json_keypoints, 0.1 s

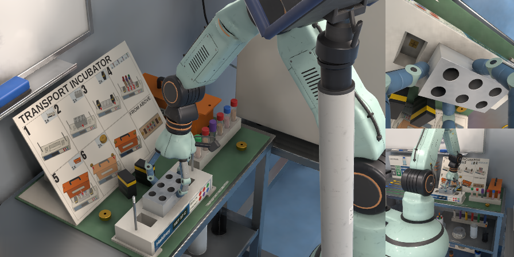R 411 104 867, 0 19 -98, -20 96 19, 59, tips 0 -37 146, 36 19 146, -31 16 146. Base. Camera -389 910 1884, 54 -59 -60, -74 -67 0
{"arm": {"points": [411.5, 81.4, 984.6, 419.2, 66.2, 859.4, 403.6, 142.2, 874.1], "thumb": [0.0, -37.0, 145.5], "index": [35.9, 19.3, 146.2], "middle": [-30.8, 15.8, 146.1]}, "base": [0.0, 0.0, 0.000]}

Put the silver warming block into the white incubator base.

{"arm": {"points": [410.3, 80.9, 978.6, 416.2, 73.9, 854.8, 403.7, 134.8, 866.9], "thumb": [0.0, -28.4, 143.3], "index": [-5.0, 8.6, 127.7], "middle": [10.2, 6.3, 125.1]}, "base": [-0.3, 0.2, 0.000]}
